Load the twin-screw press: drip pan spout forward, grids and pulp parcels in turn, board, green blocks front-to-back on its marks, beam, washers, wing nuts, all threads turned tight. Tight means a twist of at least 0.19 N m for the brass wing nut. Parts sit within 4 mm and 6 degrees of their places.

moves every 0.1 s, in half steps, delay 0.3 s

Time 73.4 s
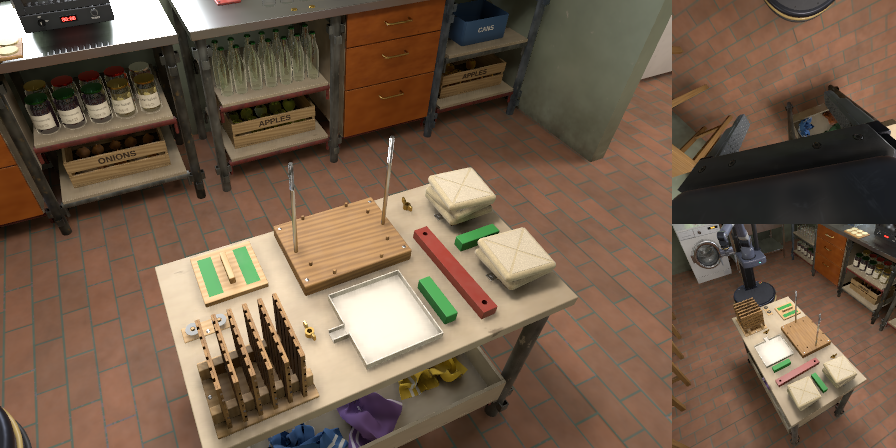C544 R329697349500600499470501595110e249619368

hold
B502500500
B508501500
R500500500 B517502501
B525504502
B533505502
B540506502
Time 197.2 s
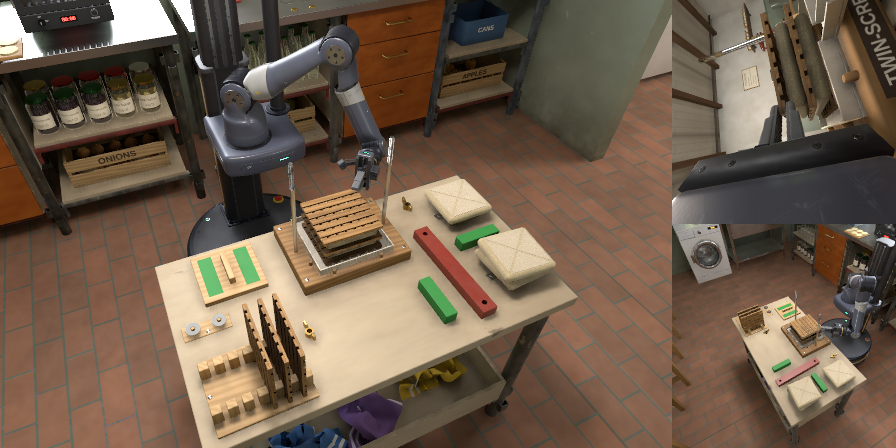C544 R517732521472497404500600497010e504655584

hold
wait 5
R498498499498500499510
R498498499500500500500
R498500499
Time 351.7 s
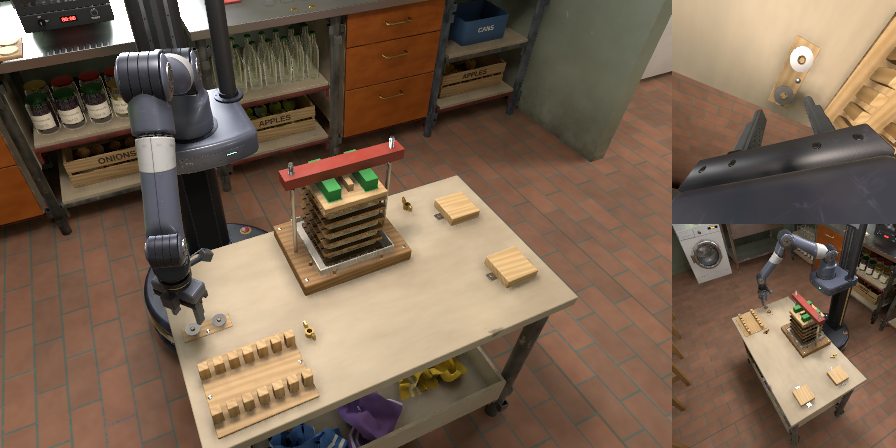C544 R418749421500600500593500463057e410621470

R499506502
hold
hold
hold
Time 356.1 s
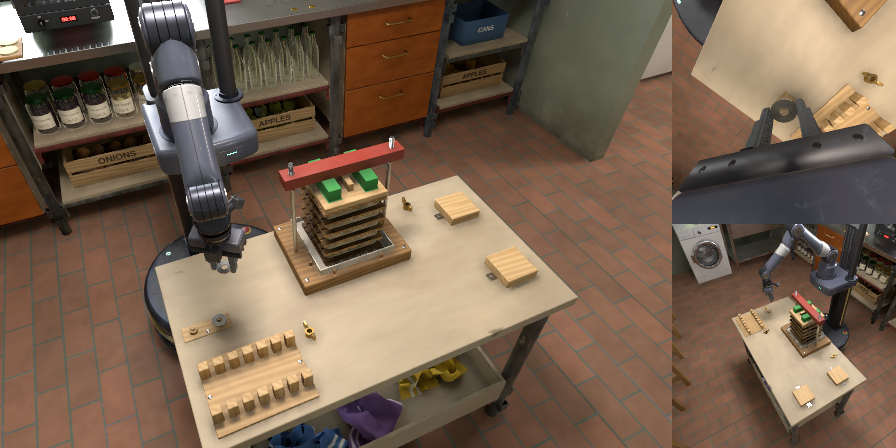C544 R444716440497599513599504490035e422598489

R560408556494476498500
R560408556492474497500
R560410561491474496500
R559416565492474494500
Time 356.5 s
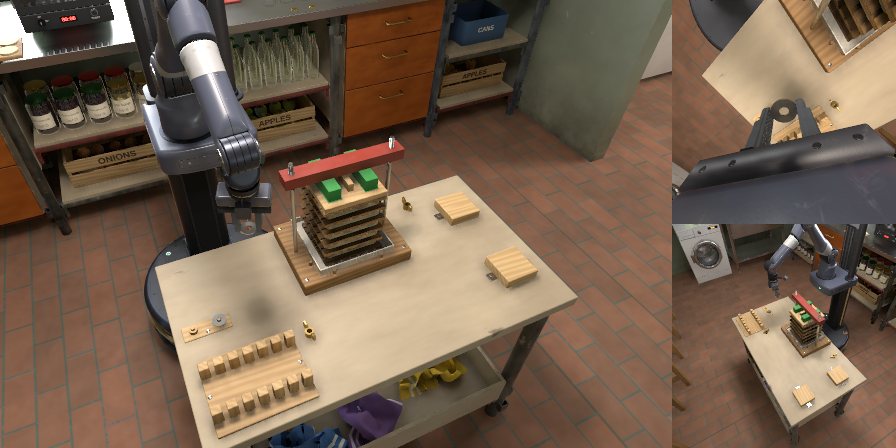C544 R458695452495599510600504509035e425586505

R552428575494474495500
R545442577494474495500
R534464572496476495500
R522490558498482496500
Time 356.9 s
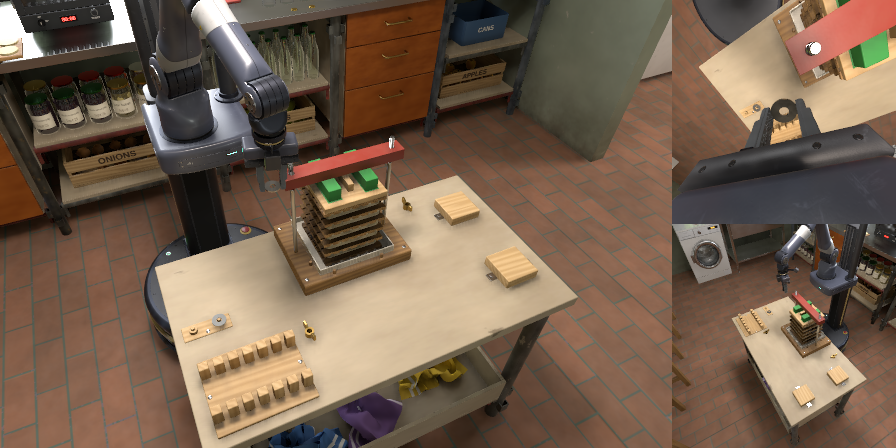C544 R471677467497600503596502529035e424577521

R513510537500490497500
R506518519501494498500
R500516507
R497512500
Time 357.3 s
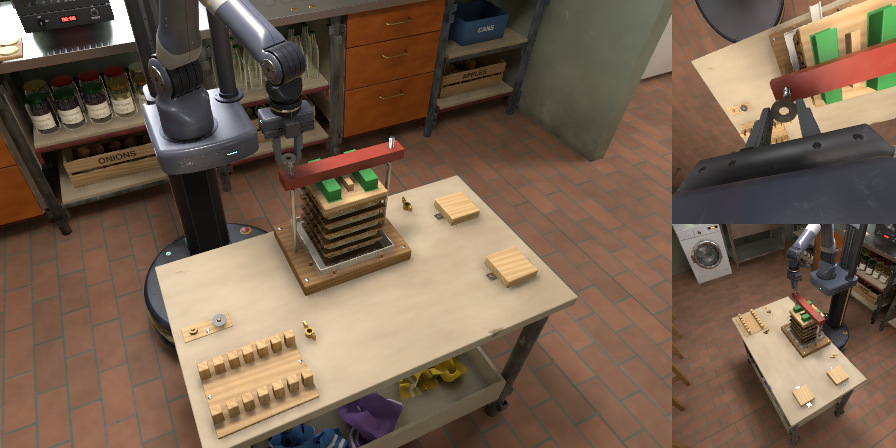C544 R477674480500600500591500542035e422574530

R497506500
hold
hold
hold
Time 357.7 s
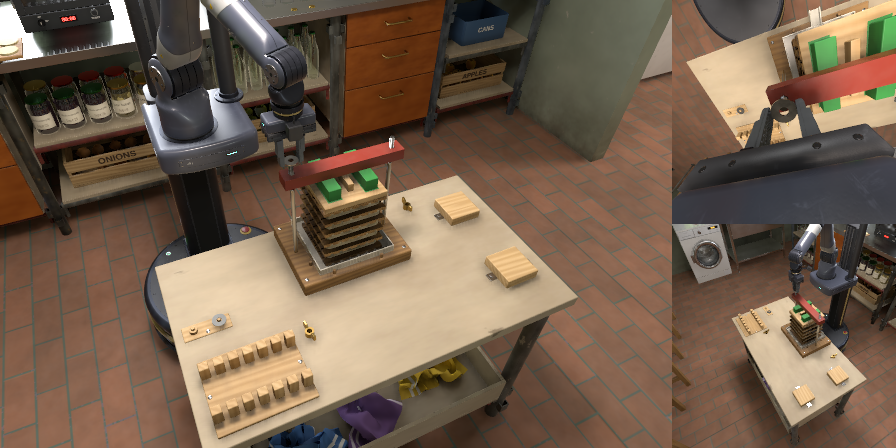C544 R477677481500600500590500543035e423574529

hold
hold
R496500499
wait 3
R498500499
R498504499497500500500
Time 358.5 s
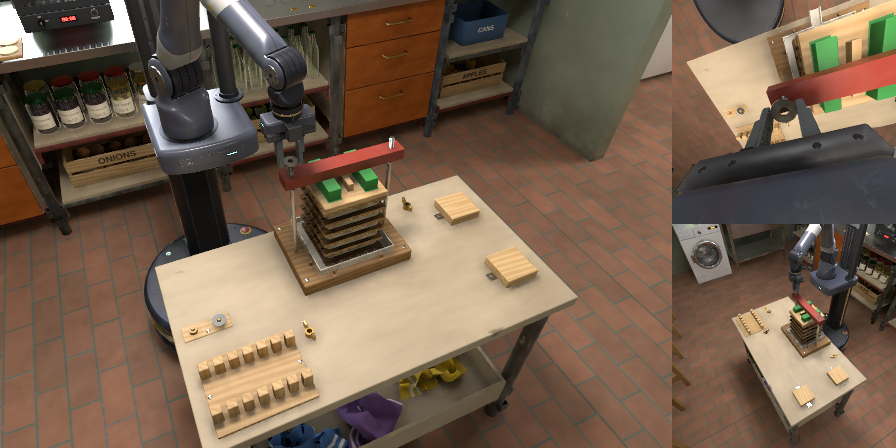C544 R477677481500600500590500543035e423574529

R497510500
R498514503
R499512502
R498508499
hold
R497500500
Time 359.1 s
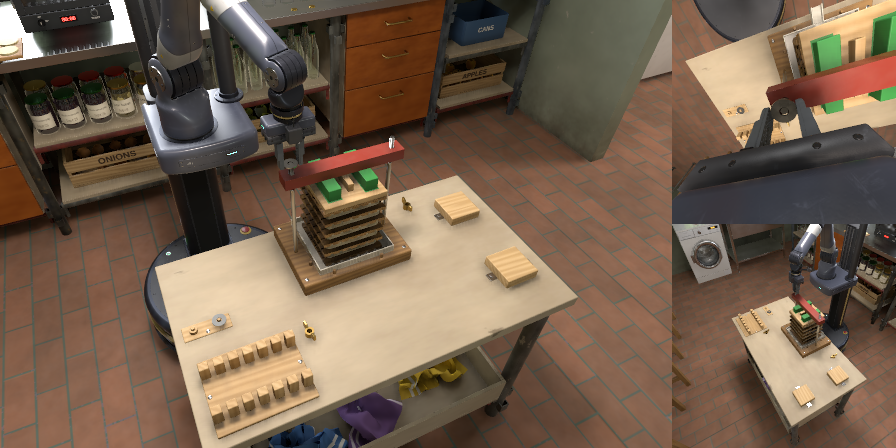C544 R477679481500600499590501543035e424574528

hold
hold
R497504500
R497510500
R499516502
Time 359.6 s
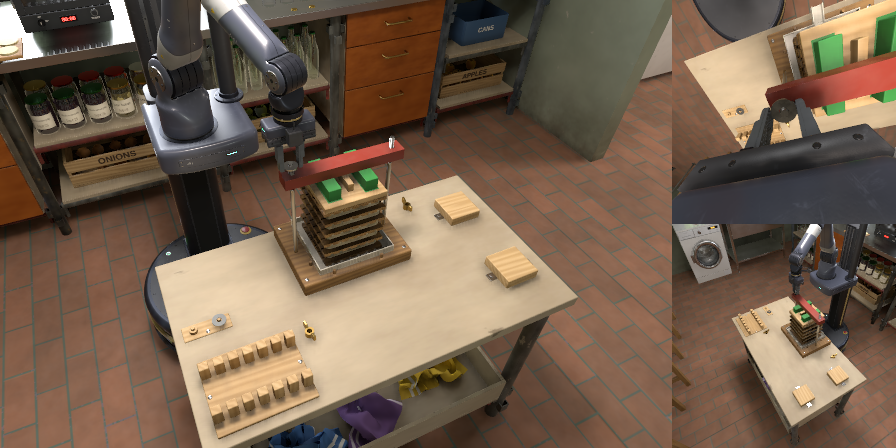C544 R477680481500600499590501543035e424575528

R499518502
R498514499
R498508499
R497504500
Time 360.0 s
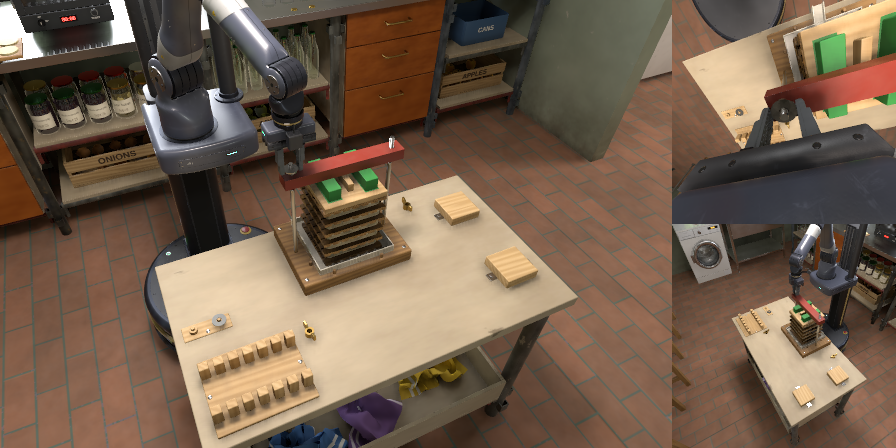C544 R477683481499600499590501543035e425575527

hold
hold
R497500500500500500513
hold
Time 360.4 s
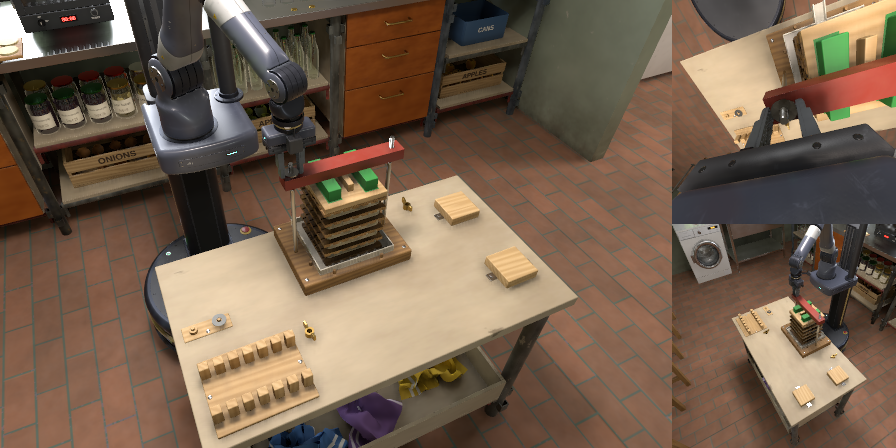C544 R477685481500600499590501543035e426576527

hold
hold
hold
hold
R500492500
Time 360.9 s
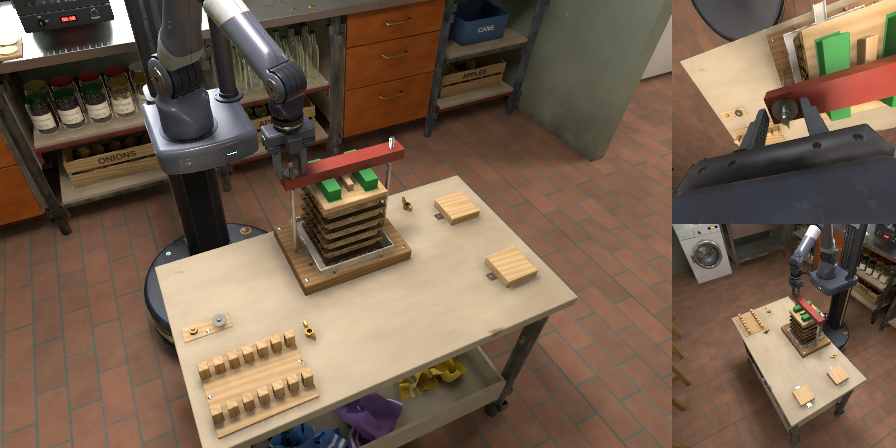C544 R477685481500600499590501543048e426576527

R500482497498500499500
R501472491498500499503
R503466485497500498503
R502472470495500496500
R500484453496498495500
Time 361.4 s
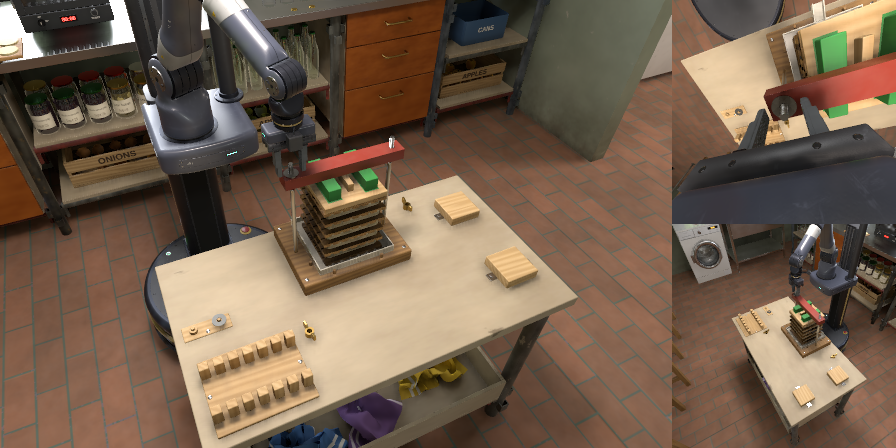C544 R477681480500600498590501543051e425575527

R493514438
R483544428
R467570429502502501500
R453584436504502505500
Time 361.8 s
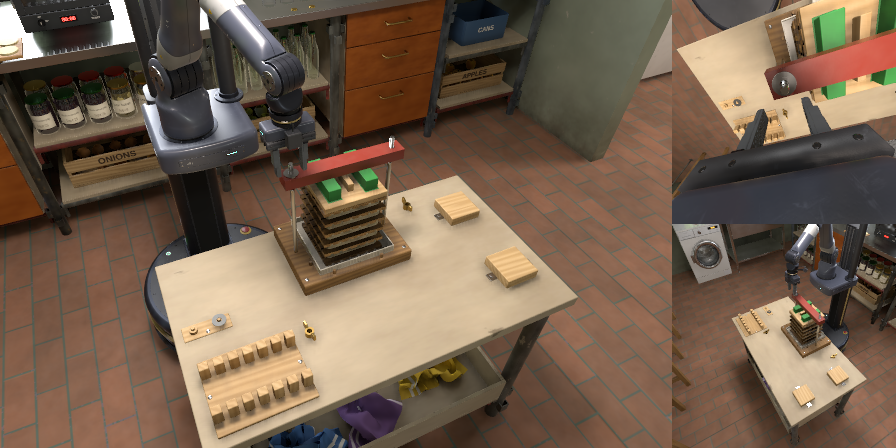C544 R477679470503600496590499544051e425576524

R445590440505502506500
R441590442505502504500
R438588442
R436584441500502500500
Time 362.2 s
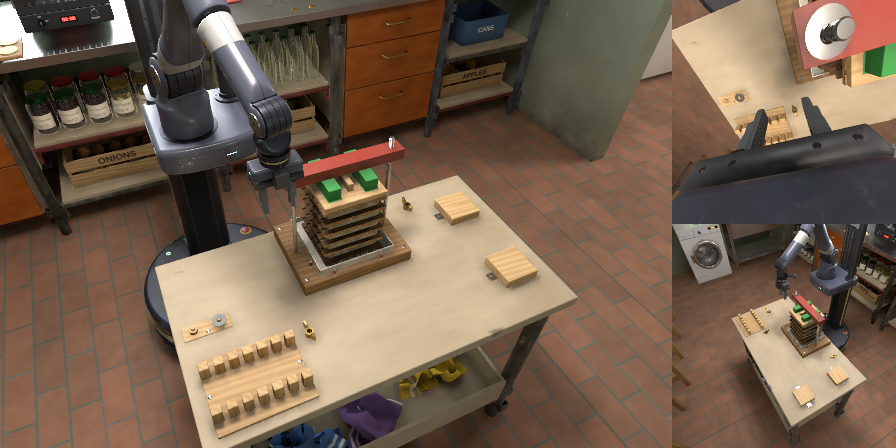C544 R468697455500600499591501543051e429585509

R434582442500504500500
R431584442
R428582445497502500500
R428582450
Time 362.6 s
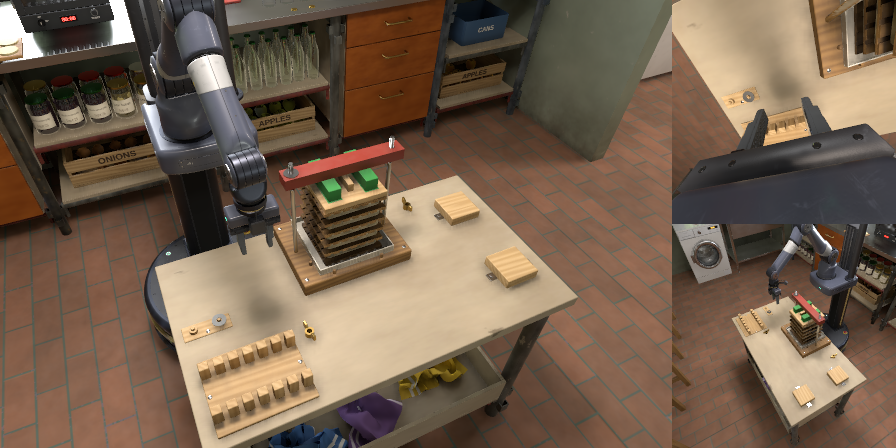C544 R455716442499600501591500541051e428596493

R433578459497502498500
R444574469
R457568478
R471560486497500500500
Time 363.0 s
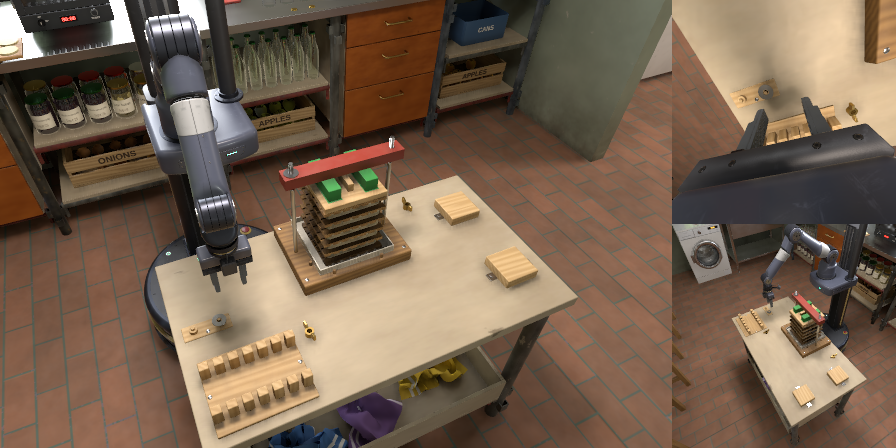C544 R439735431500600501592500540051e422609480

R485548494
R494534501
R499522502
R500512500
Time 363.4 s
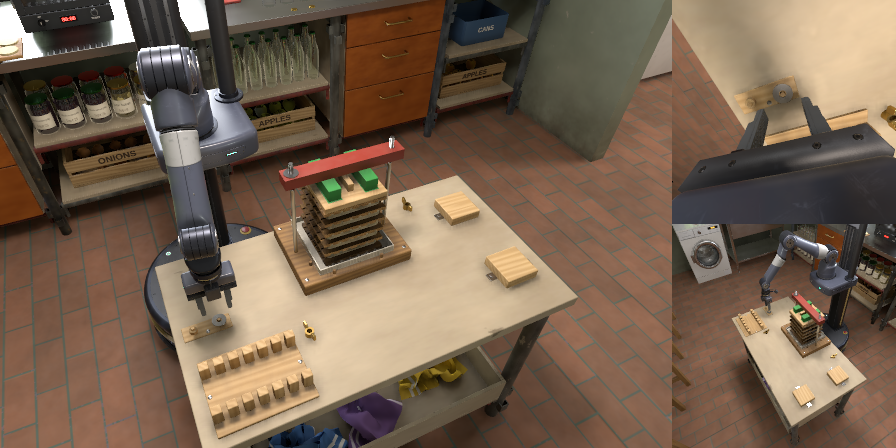C544 R433748427500600499592500539051e419619473

hold
hold
hold
hold
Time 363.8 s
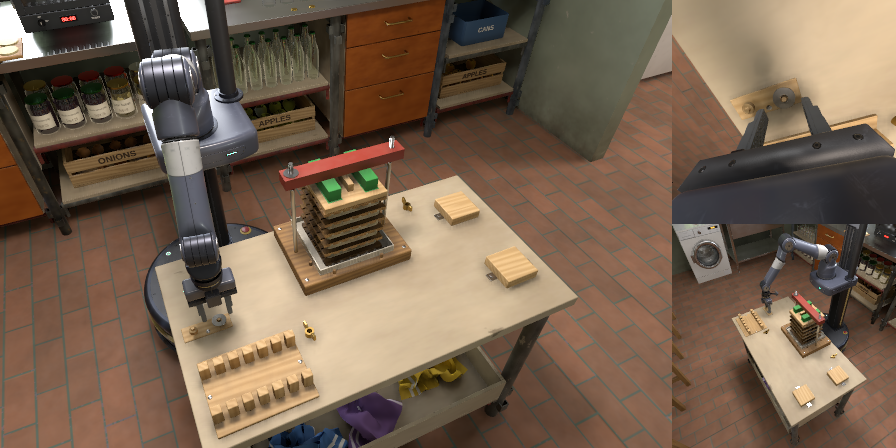C544 R433752427500600499592500539051e420622472

hold
R500500503
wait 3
R498504503
R498514503
R498526506
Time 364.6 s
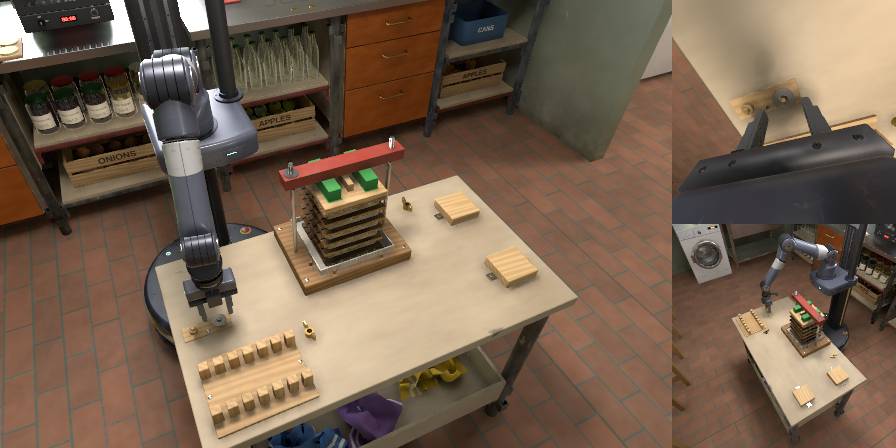C544 R433752427500600499592500539051e420622472

R498532506
R498528506
R499518504
R499508502
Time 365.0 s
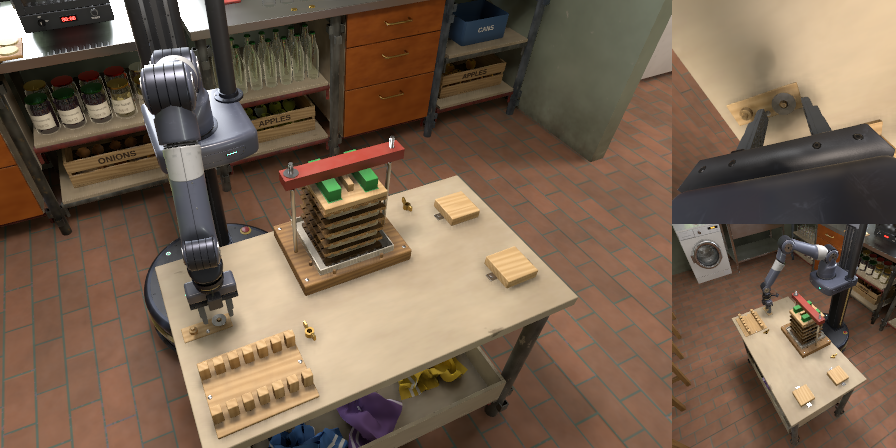C544 R433758428500600499592500539051e420626470

hold
hold
hold
R499498502500502500460
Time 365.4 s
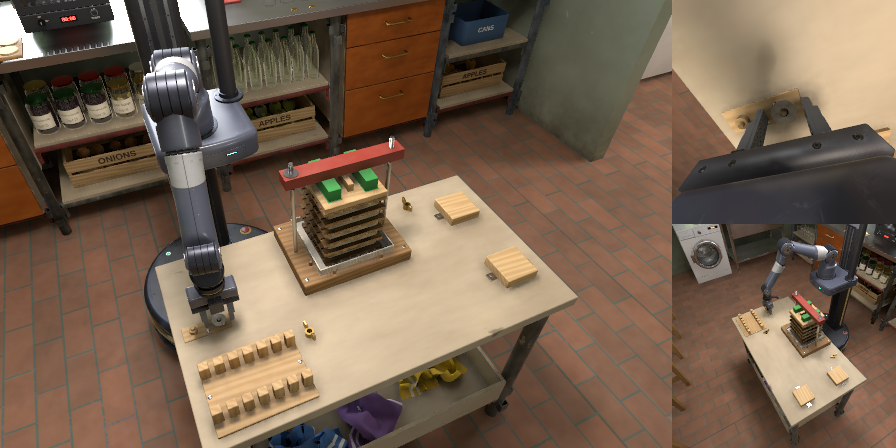C544 R432760428500600499592500539051e420628470

R499498502500502500460
R499498502500500500460
R499498502500498500460
R499500502500500500490
R499500502500500500490
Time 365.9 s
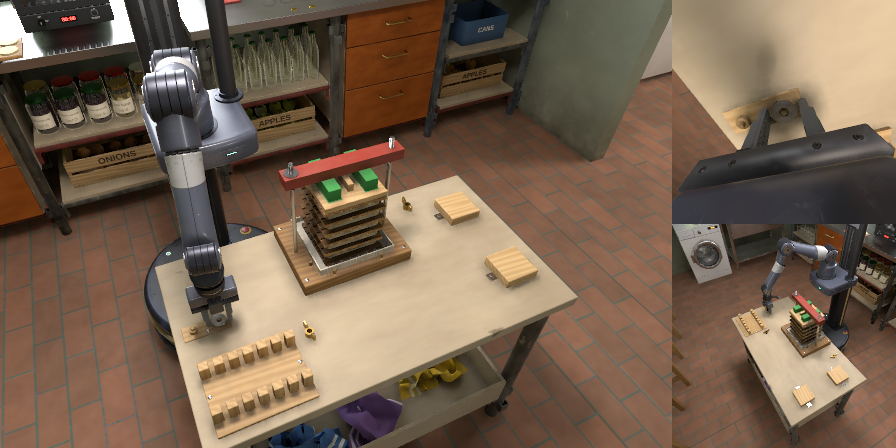C544 R432760428500600499592500539036e420628470

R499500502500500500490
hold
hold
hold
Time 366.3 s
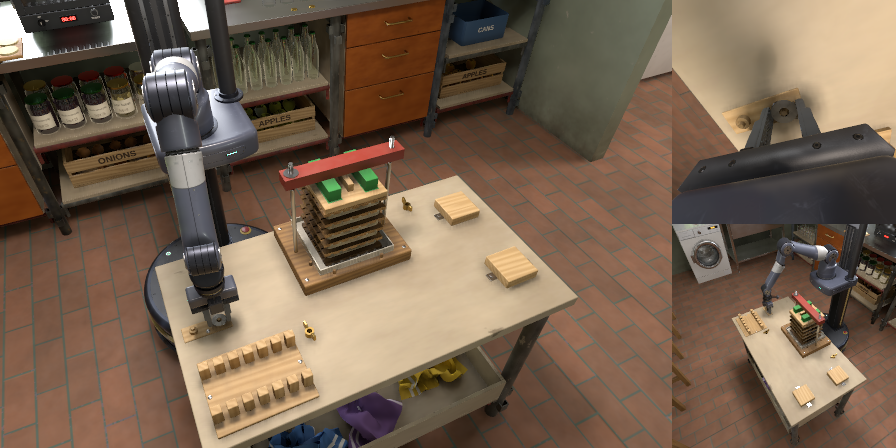C544 R432760428500600499592500539035e420628470

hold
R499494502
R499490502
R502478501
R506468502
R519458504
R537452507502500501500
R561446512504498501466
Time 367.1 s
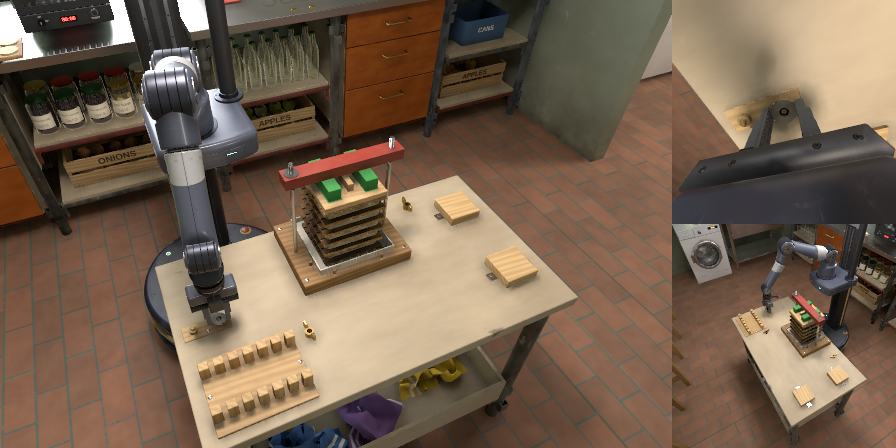C544 R433757428500600499592500539036e420625471

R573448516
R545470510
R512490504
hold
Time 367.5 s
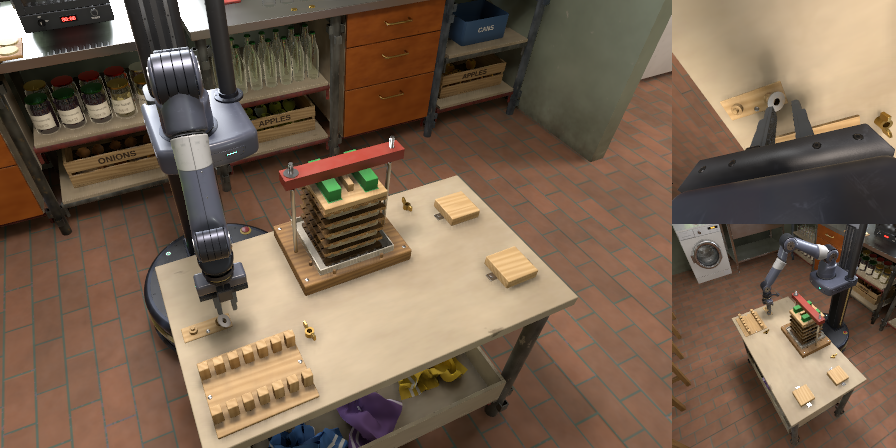C544 R445745431499600501592500540011e427618476

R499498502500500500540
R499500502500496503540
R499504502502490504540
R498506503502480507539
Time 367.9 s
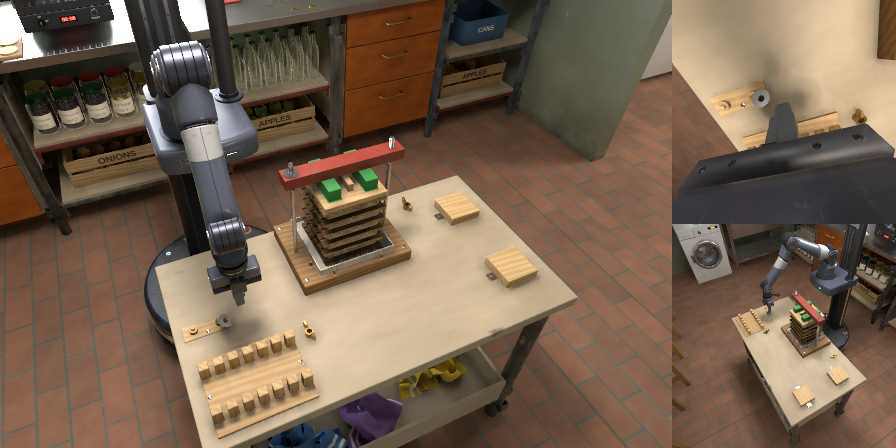C544 R447744431499600501592500540000e428617477

R496506505505468511500
R497508508508458516500
R495510506510452517500
R495508504510450520500
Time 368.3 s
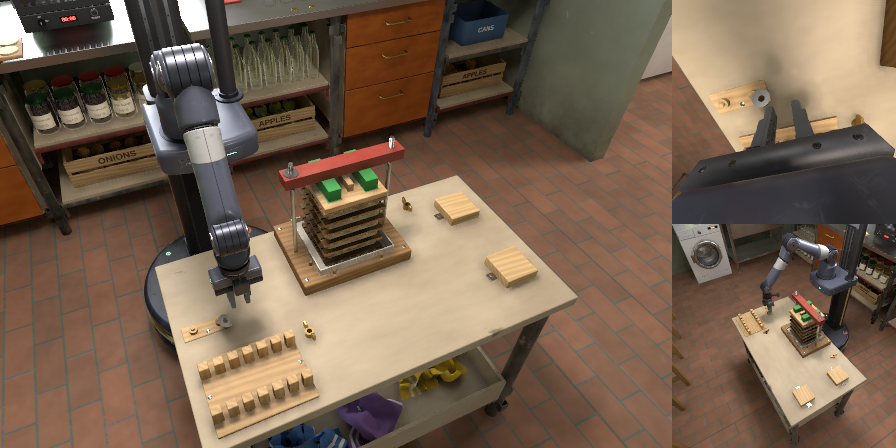C544 R447745431495600503587503550034e430619477

R493506502512450521500
R493504500513450522500
R492502497512450524500
R498498493512450524500
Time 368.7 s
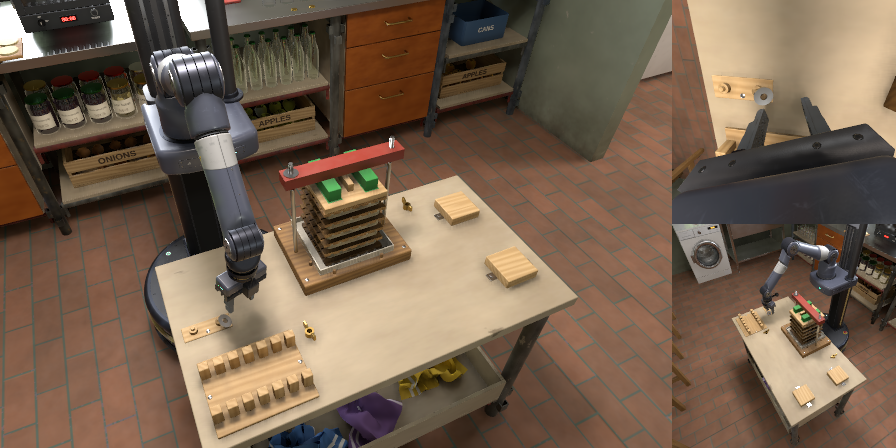C544 R446747432479598506562509578050e435625477

R498496493512452524500
R497496490512456524500
R495498489511458523500
R491506491509468519500
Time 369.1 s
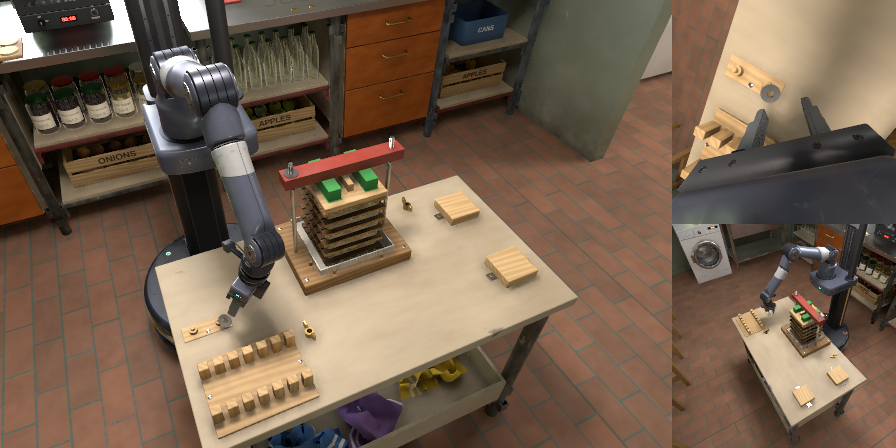C544 R445748431460591503526508596050e441631477

R485514494508476513500
R481522496504486508500
R481524499
R486520499500498500500
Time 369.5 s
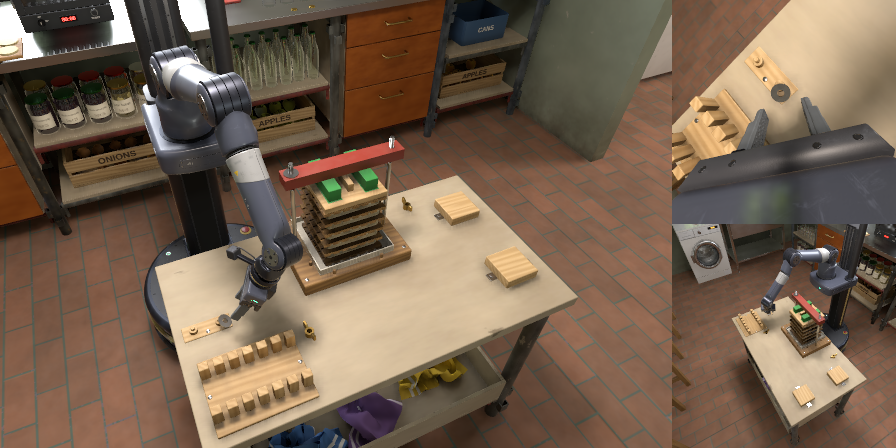C544 R444749429446584497498502600050e445637478

R490512500
R494504501500500500500
hold
hold
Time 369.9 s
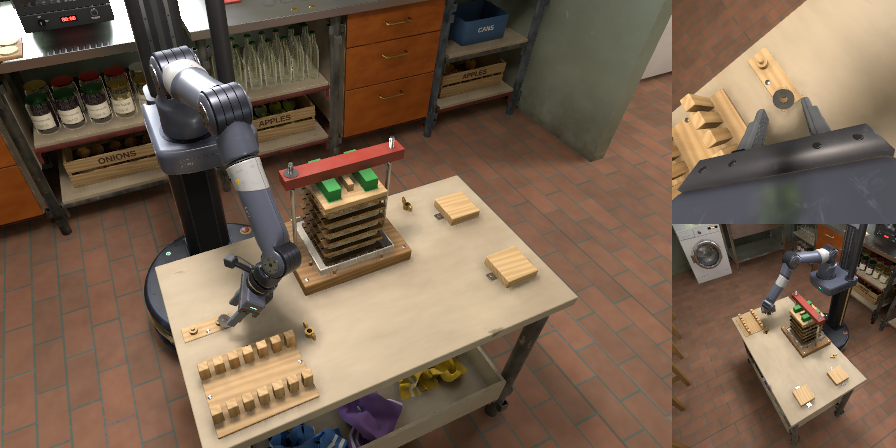C544 R441753428444583495493501600050e444640477

R494502501
R492506501
R487514501
R482520501500502500500
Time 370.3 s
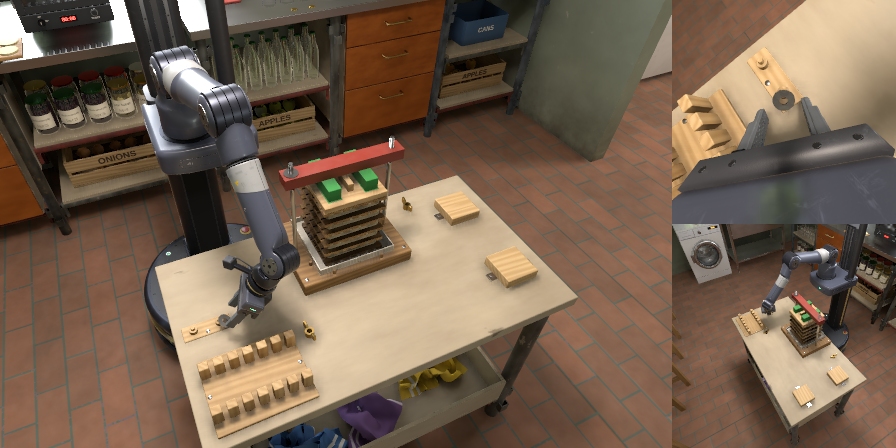C544 R440754428444583496493501600050e444640476

R480522500
R481522499
R486516499
R490510500
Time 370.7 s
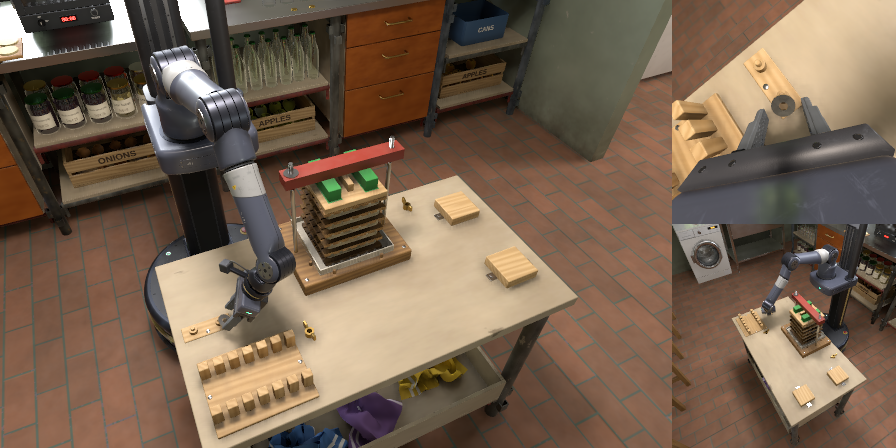C544 R437758428444582496494500600050e443643475

hold
hold
R499502502500500500460
R499502502499500502460
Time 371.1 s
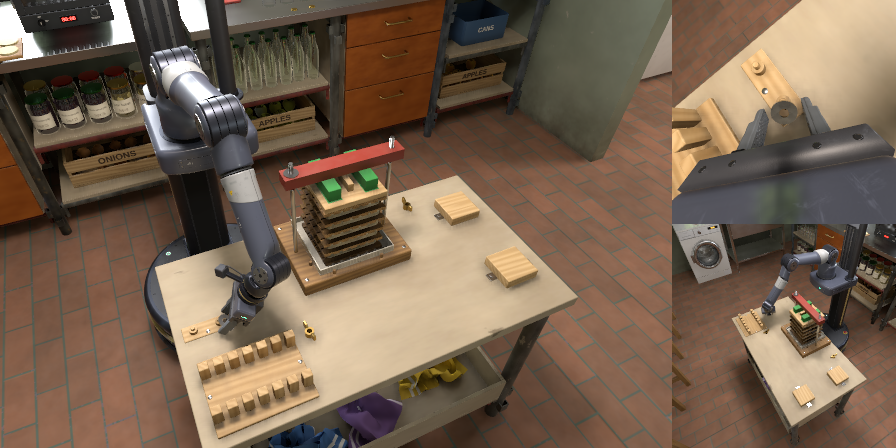C544 R435761428444583496494500600050e442645474

R498500499497500500460
R498502496497500498461
hold
hold
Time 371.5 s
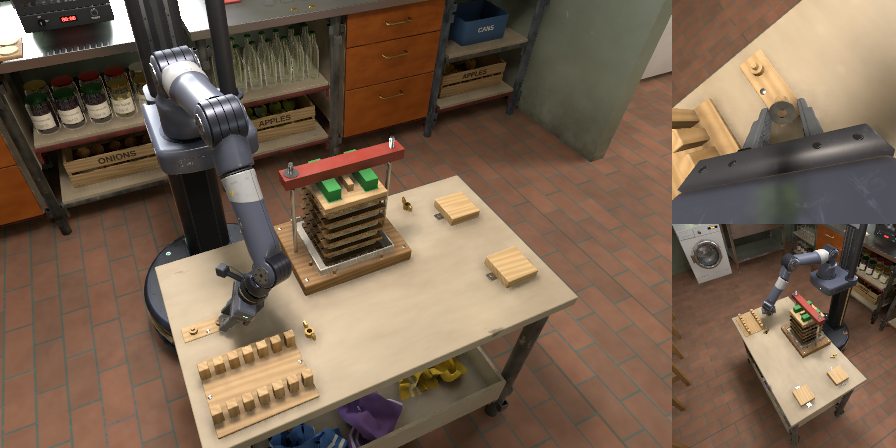C544 R435761428443582496494500600033e442645474

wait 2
R497498500500500500500
R500494500
R503486500
R504476501
R512466504498502499500
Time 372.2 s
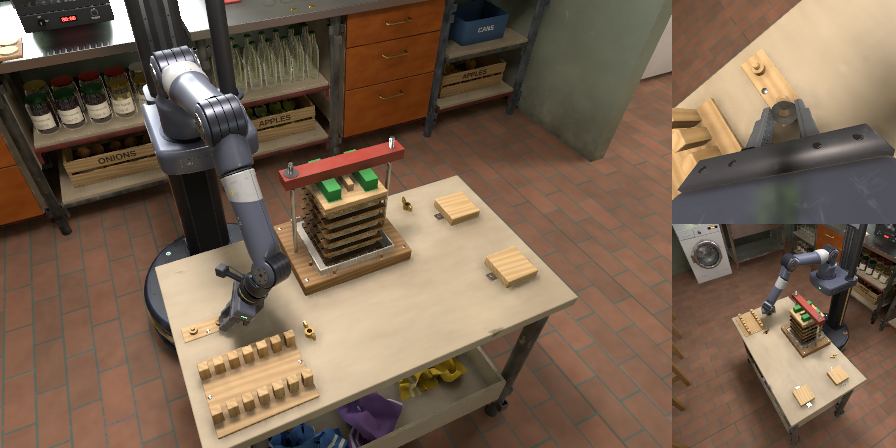C544 R435760428443582496494501600033e442644474

R522458507497506498500
R537450510492512497500
R551446512488516496500
R567442514485522494500
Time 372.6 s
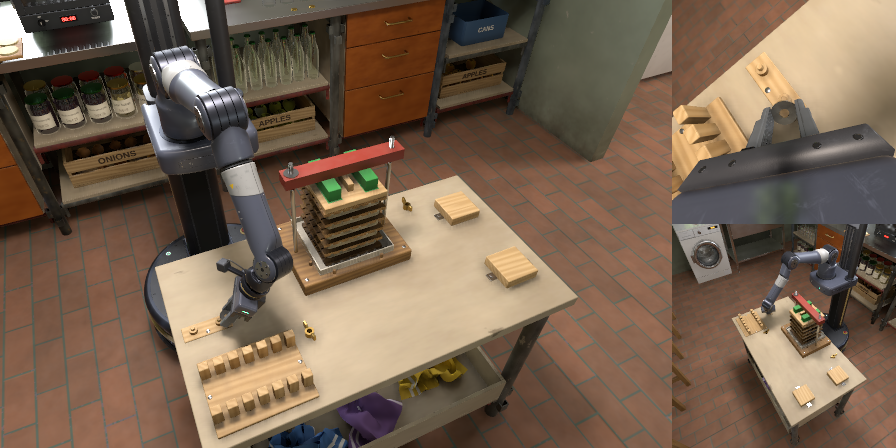C544 R438753428444583496496502600033e443639476

R577438517483524490500
R583434519481526489500
R585434520481528486500
R585434523481526486500
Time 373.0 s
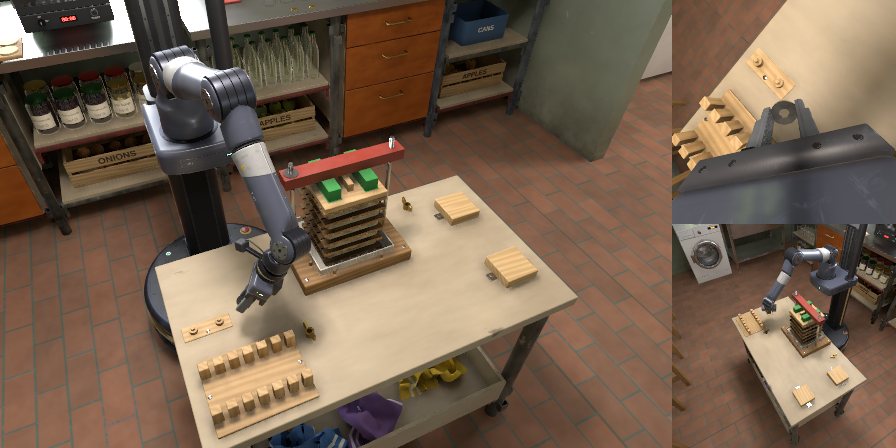C544 R452741431448585495512513598033e448630482

R583434526483526485500
R582436530485526484500
R578436535486524485500
R579436541489522485500
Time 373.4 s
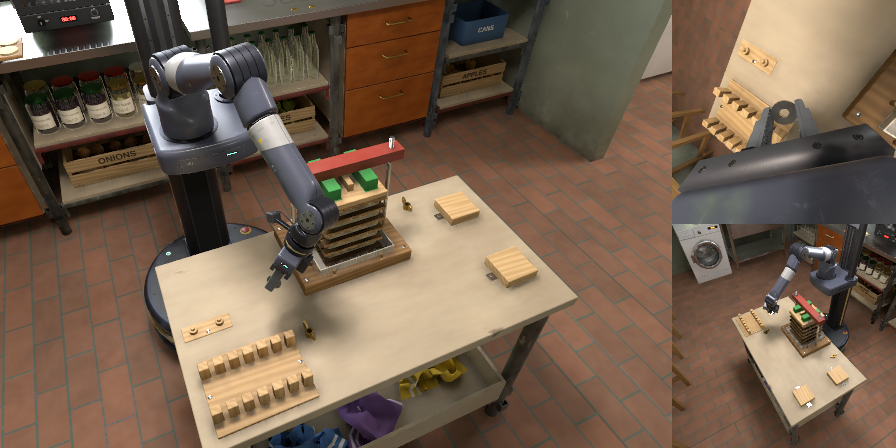C544 R472726436456589492533525591033e453622490

R576440545489522485500
R574440551492522484500
R572440557493522485500
R570442561496522485500
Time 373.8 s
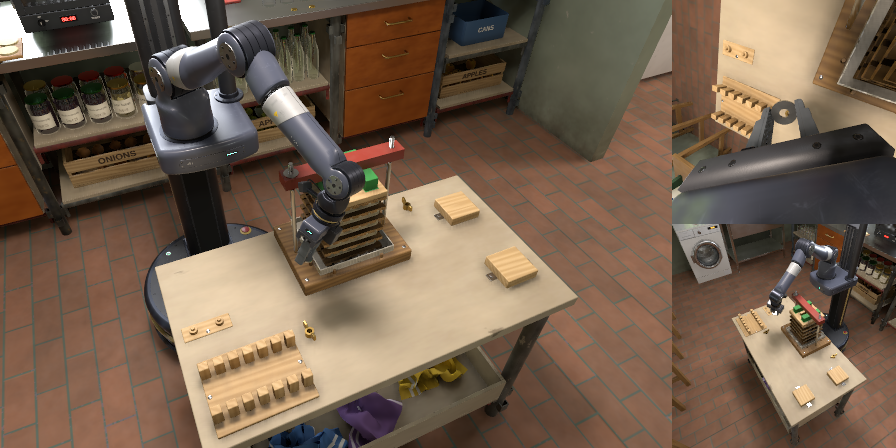C544 R490713445465593490552528581033e456614499

R569442565496520485500
R565440567496518485500
R564440569498518486500
R560440571498518486500
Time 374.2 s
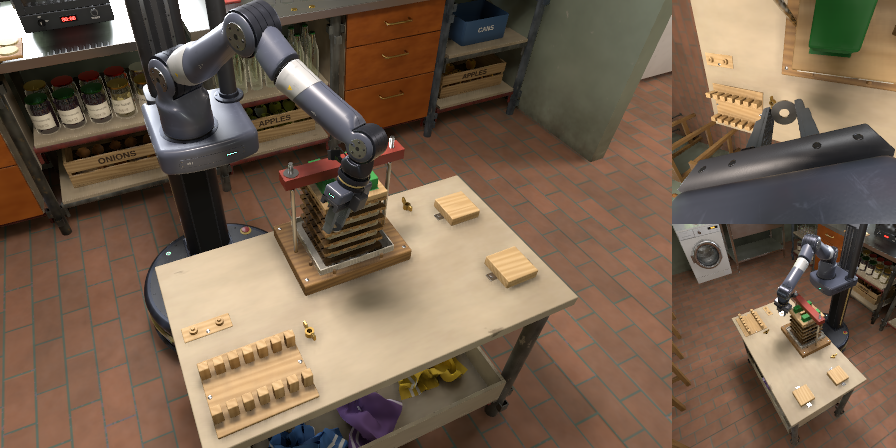C544 R506700458474596491567524570033e458607508

R556442573499518484500
R555442575501516486500
R552444578502516487500
R550448584502516487500
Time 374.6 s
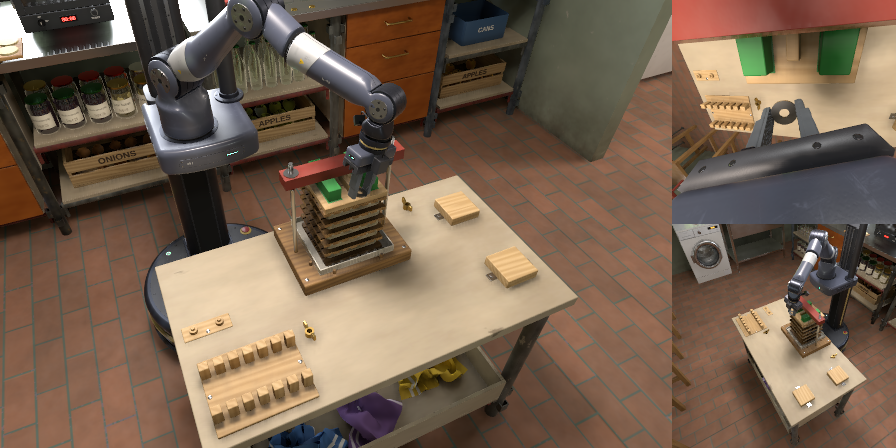C544 R520687474484598492579517559033e459601517

R545454587505514486500
R540462588508512489500
R532474585509512491500
R523490571508510493500
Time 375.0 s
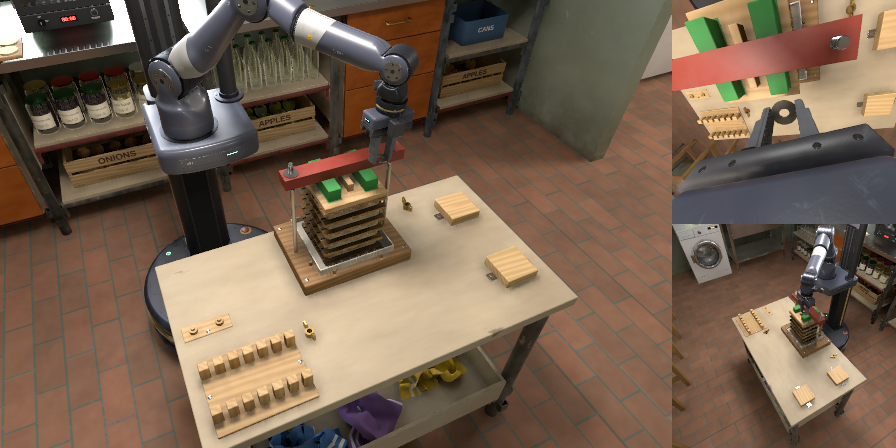C544 R532676492493600496587508550033e459597526

R513506554508508496500
R507516535
R503520517
R500516507501500498500
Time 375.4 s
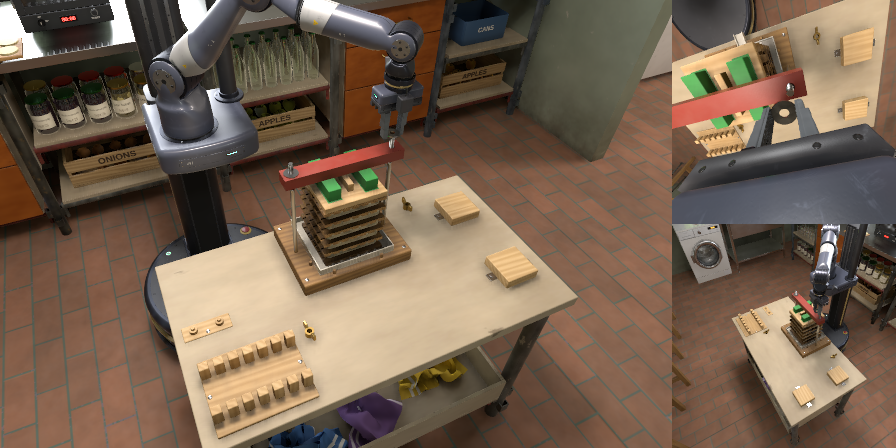C544 R537674508498600502590501543033e460595532

R497510500
R496504499
hold
hold
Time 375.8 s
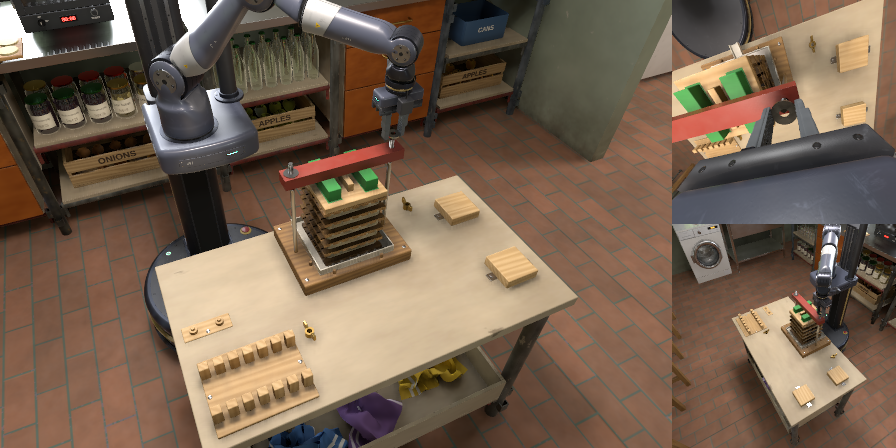C544 R538677510499600503591500542033e460596532

hold
hold
hold
R496498499
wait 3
R497500500
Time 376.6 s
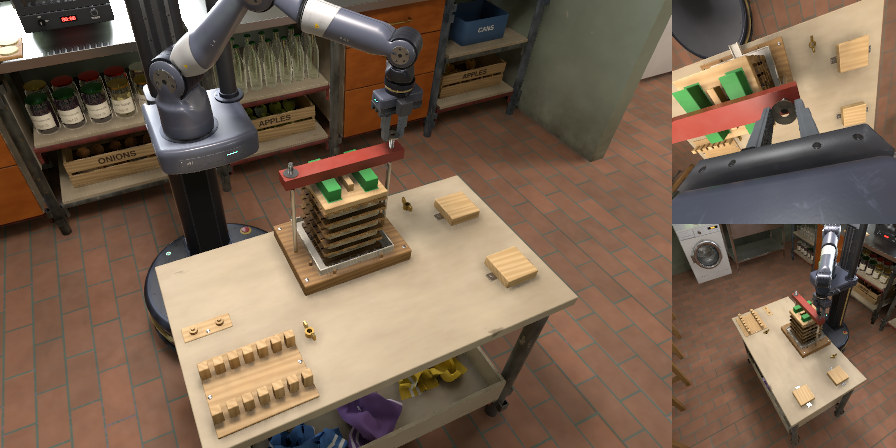C544 R538678510499600503591500542033e460595532

R499504502
R498508503
R498510503498500499500
R497510500
R497506500
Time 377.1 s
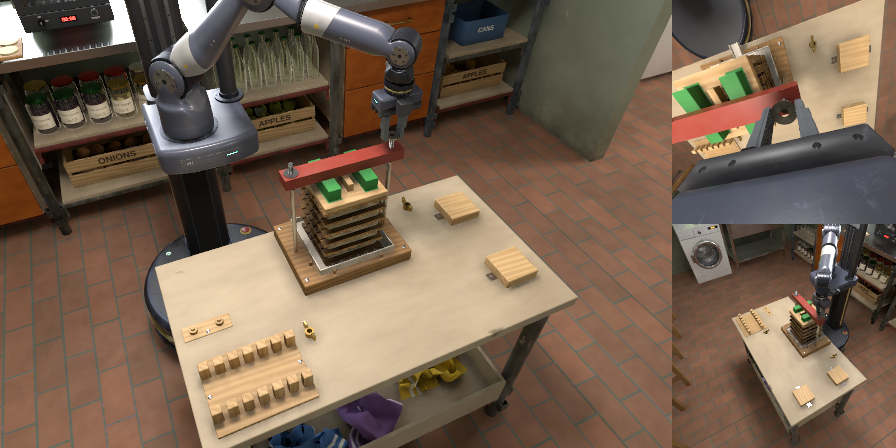C544 R538679510499600503591500542033e460596532

hold
hold
R497508500
R497516500
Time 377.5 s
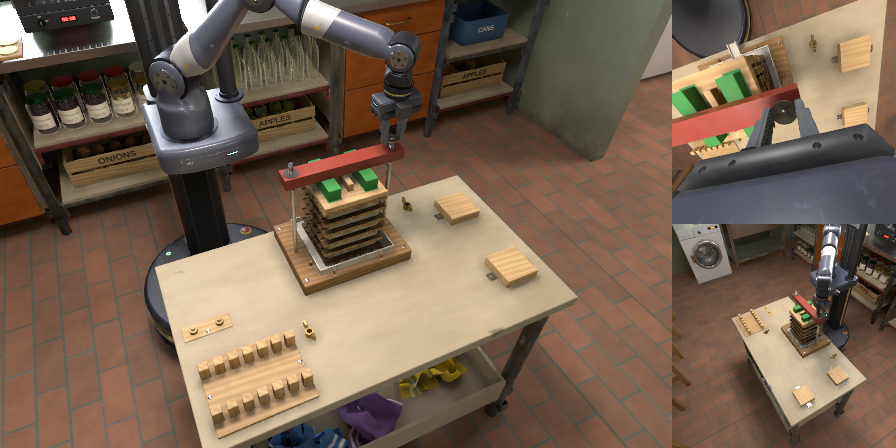C544 R538681510499600502591500542033e461596533

R497518500
R497514500
hold
hold
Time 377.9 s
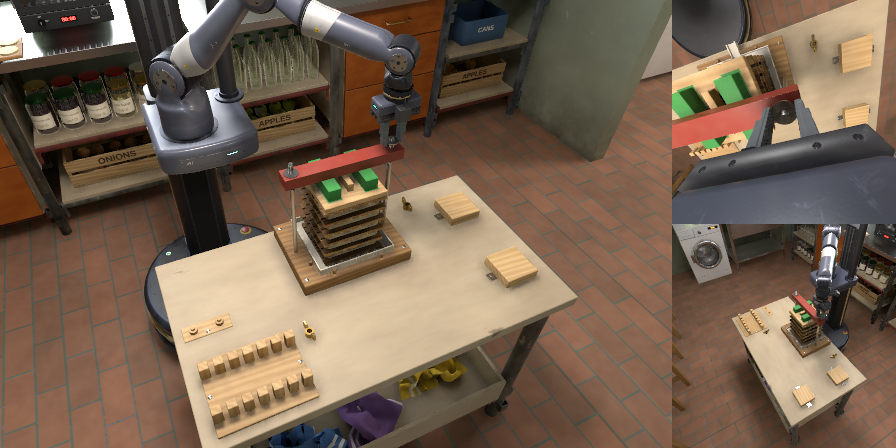C544 R538683510499600502591500542033e461597532

hold
R498500499500500500515
hold
hold
